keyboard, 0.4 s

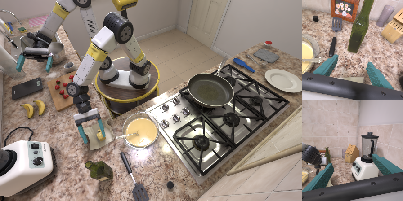R -618 450 551, 22 10 -97, -94 -26 -24, 110. L -305 670 265, 26 68 -69, -93 -2 -37, 81. Camera 1732, -1 80 60, 100 2 0

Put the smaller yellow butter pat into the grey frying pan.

L> a34 f16 w83 i11 q4 j5 x24
